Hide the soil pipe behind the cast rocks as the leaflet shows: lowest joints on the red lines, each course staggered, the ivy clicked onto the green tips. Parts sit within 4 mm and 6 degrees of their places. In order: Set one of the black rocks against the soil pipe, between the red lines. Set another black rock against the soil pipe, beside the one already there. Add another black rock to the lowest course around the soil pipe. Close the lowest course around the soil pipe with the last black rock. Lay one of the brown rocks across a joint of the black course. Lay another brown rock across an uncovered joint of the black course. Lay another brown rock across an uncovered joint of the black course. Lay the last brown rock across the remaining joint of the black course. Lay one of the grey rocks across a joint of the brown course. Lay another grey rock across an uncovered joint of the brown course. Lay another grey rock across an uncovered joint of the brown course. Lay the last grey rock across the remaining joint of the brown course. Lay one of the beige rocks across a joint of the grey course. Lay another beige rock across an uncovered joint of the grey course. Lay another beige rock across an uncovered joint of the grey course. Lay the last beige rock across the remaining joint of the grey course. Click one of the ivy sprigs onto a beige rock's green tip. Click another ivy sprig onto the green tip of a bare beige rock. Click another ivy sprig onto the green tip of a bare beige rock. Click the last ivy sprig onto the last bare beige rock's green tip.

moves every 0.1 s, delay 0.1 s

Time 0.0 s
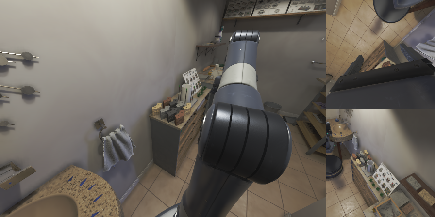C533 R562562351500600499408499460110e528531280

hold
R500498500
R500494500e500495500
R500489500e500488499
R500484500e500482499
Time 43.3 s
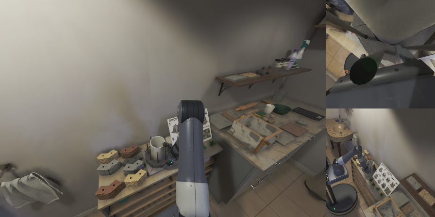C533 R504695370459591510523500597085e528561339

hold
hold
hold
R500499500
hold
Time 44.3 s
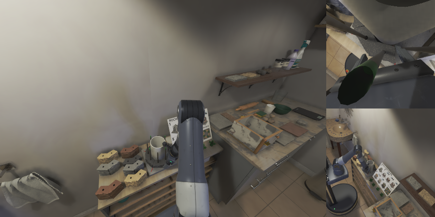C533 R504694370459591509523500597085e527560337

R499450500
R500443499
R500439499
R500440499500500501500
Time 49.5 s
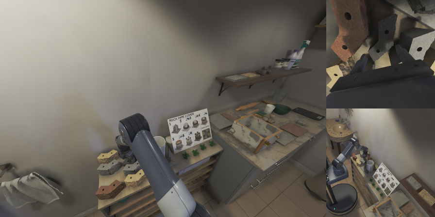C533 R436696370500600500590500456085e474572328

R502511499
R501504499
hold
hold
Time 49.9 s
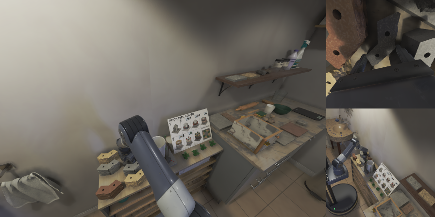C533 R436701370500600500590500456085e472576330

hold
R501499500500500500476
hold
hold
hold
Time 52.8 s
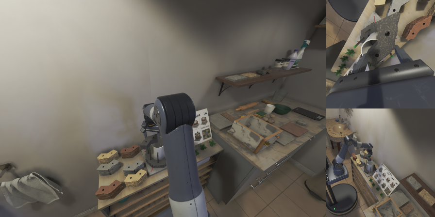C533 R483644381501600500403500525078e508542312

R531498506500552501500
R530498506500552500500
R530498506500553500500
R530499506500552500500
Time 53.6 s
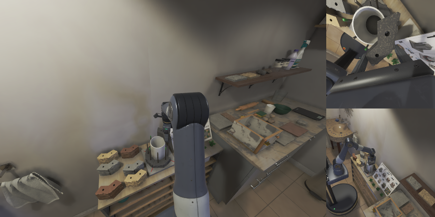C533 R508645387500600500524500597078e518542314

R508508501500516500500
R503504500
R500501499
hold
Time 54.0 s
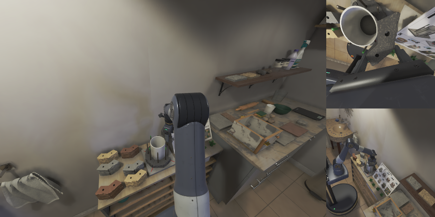C533 R511648388501600500544500590078e519543317

R500499499501500501500
hold
R501498499
hold
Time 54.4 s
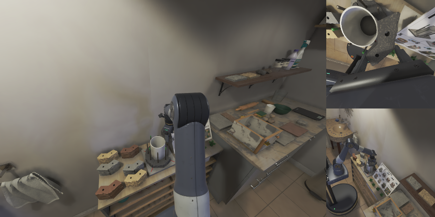C533 R511648388500600500544500590078e519543316

hold
hold
hold
R499498499
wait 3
R501502500
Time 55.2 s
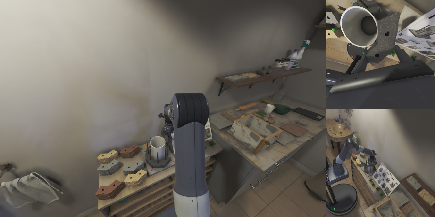C533 R511648388500600500544500590078e519543316

R501506500500501500500
R501509500
R501512500
R501513499
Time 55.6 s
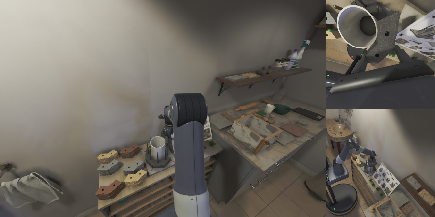C533 R511652388500600500545500590078e519544318

R500513499
R501515500
R501517500501500502500
R501520499504501507500
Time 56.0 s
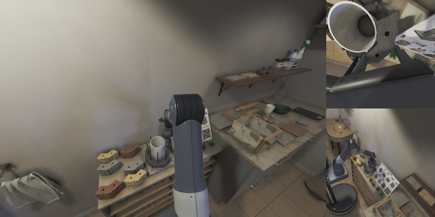C533 R511660388500600500544500590078e519547322

R501523499506502512500
R501524499508502514500
R502526500508502514500
R502525500508502514500
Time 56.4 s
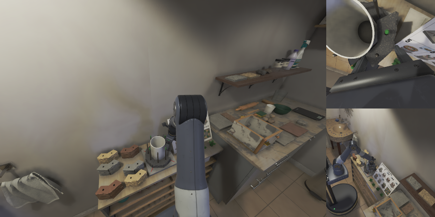C533 R511670388483598509546500589078e522549325

R502524499507502513500
R503522499504502505500
R504522500500501497500
R503521500
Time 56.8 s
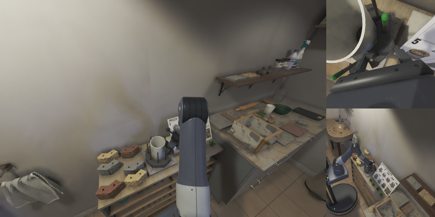C533 R511682388470594516549500587077e527554331

R503519500
R504513500
R504508500
hold
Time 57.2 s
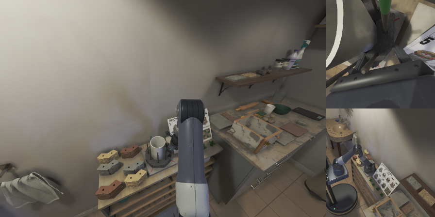C533 R511689388471595515549501587077e527559337

R503500500
hold
hold
R502500500500500498514
R502500500500500498511
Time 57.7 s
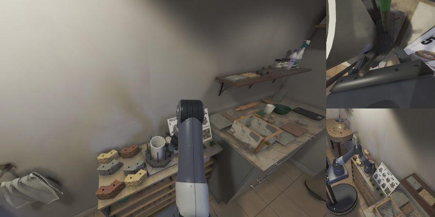C533 R511690388472595515549501587077e527560338

hold
R500498499
R499499499500500500500
hold
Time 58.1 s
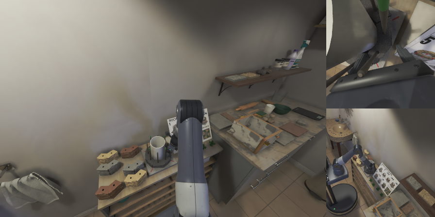C533 R511690388473595515549500587088e526560338

hold
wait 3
R500489499
R500477499
R500460499
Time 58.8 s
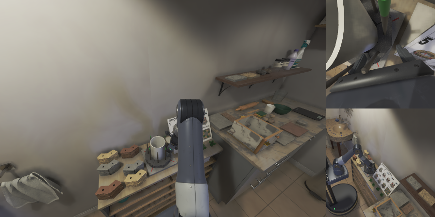C533 R511687388473595515549500587088e526559336

R500446499
R500438499
R500442499
R500454499
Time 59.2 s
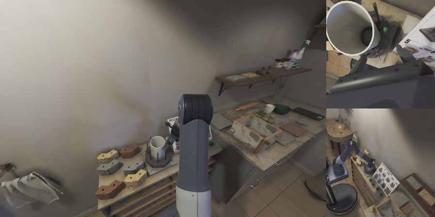C533 R511664388473595515549500587088e525547323

R499471498
R494486495
R486496489499498498500
R472500479498496496500
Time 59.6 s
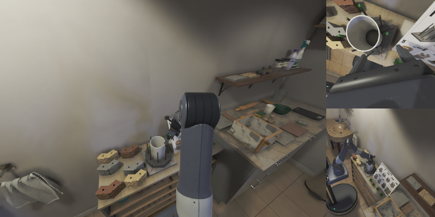C533 R509653386474595515549500587088e525541313

R459501469497495495500
R451501462497495494500
R449500460497494494500
R448500460497494494500
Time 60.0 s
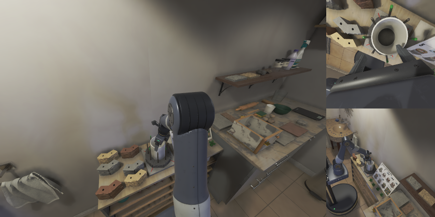C533 R490653372481598509542499591088e517539307

R448500460497495494500
R448500460497494494500
R446500459497494494500
R448501461497495494500
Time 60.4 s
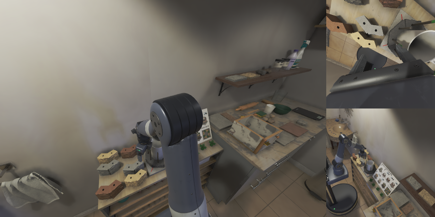C533 R467653355491600504534499594088e508537300

R446501460497495494500
R448500461497496496500
R448501461498497498500
R450507464
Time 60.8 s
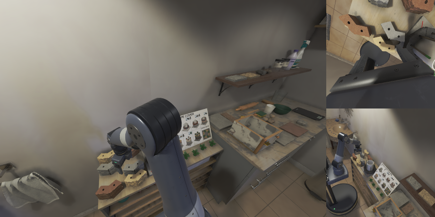C533 R444654337500600501527499596088e496539296

R456517469499499500500
R469532478
R482545487
R493548495
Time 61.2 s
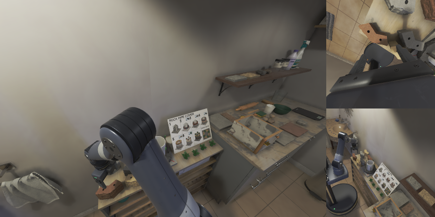C533 R427664325501600501526499597088e482545295

R499547499
R501535500
R501521500
R501509500
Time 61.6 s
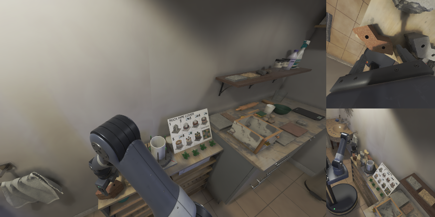C533 R426682324501600500526500597088e471554300

R501503500
hold
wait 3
R502499500
R503499501
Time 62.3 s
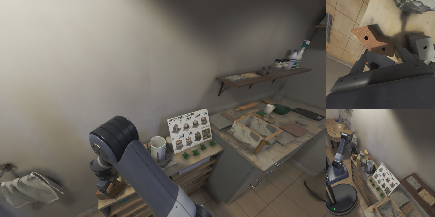C533 R426684324500600500526500597088e470555301

hold
hold
hold
R501504500
R502509500
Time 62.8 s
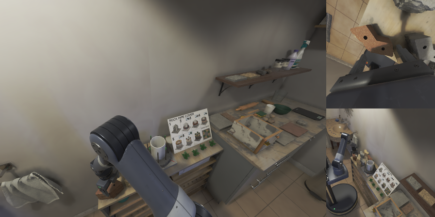C533 R426683324500600500526500597088e470555301

R502514500
R501516500
R501514500
R501509500
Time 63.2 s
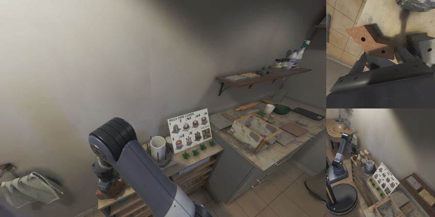C533 R427689325500600500526500597088e467559303

R501504500
R501501500
hold
hold
R502499500500500500472
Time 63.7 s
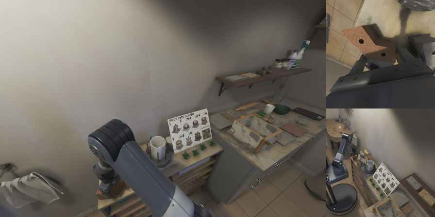C533 R426692325500600500526500597088e465560304

hold
hold
hold
R501494500
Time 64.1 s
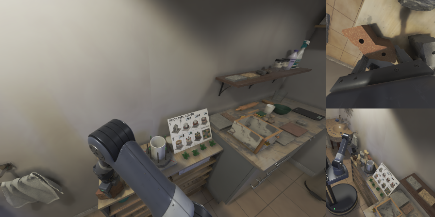C533 R427692325500600500526500597077e465560304

R501486500
R501470500
R501452500
R506440503500498501500
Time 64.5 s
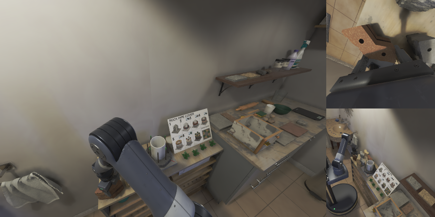C533 R427686325501600500526500597077e469557302

R515439509500495501500
R525442517500491500500
R534450523500488500500
R543461529500485500500
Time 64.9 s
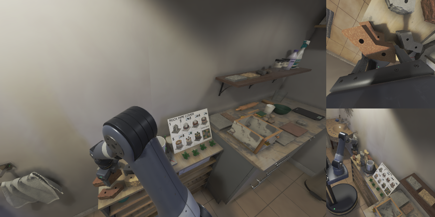C533 R432661329500600500518500598077e485543296

R550476533500483500500
R553487537501482500500
R555494537501482500500
R554498537500483500500
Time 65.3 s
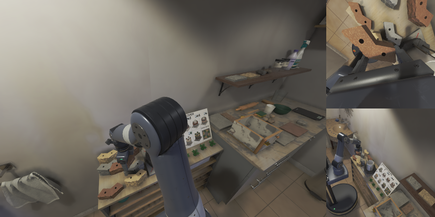C533 R453649343500600500493500600077e500538296

R556499538500482499500
R554499537500482499500
R555499538500482500500
R555499538501484500500
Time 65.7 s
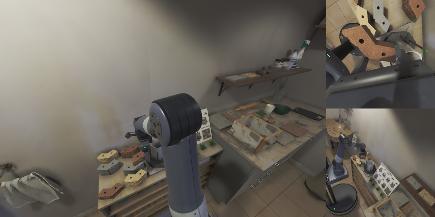C533 R476649359500600500467500595077e508537301

R555499538501488500500
R553499536500493500500
R548499533
R539499527
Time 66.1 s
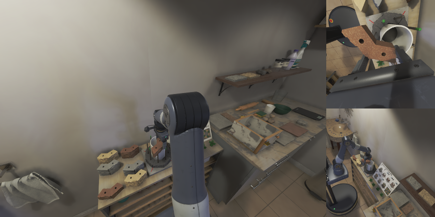C533 R499649375499600500451500587077e515540309

R526499518
R514500509
R505500503
R502501500
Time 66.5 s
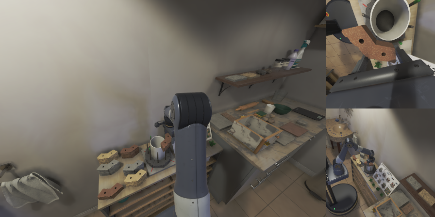C533 R511649384500600500450500587077e519542314

hold
hold
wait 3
R499499499
hold
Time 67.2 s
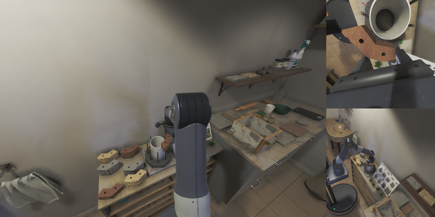C533 R511650384500600500451500587077e519542314

hold
hold
R501501499
R502505499
R502510499
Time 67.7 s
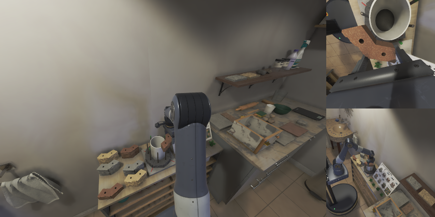C533 R511651384500600500451500587077e519542315

R501513500
R500513500
R500514499
R501515499
